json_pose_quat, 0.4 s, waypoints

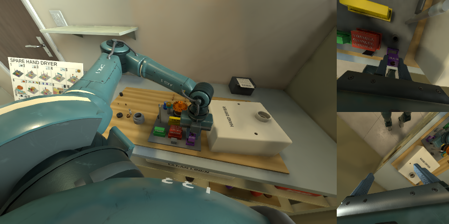R 391 -141 434, 0 0 -100, 0 100 0, 110. L 369 168 82, 0 -1 -100, 50 -86 1, 27. Base. Head 42 43. Camera 91 56 484, 54 49 -68, 67 -74 0
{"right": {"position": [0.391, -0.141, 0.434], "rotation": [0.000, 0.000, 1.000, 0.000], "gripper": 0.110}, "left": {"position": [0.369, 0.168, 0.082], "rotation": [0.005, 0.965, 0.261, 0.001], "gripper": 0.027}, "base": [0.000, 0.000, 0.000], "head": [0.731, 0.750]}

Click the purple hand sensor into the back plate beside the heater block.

{"right": {"position": [0.392, -0.142, 0.434]}, "left": {"position": [0.369, 0.168, 0.077], "gripper": 0.019}, "head": [0.730, 0.749]}
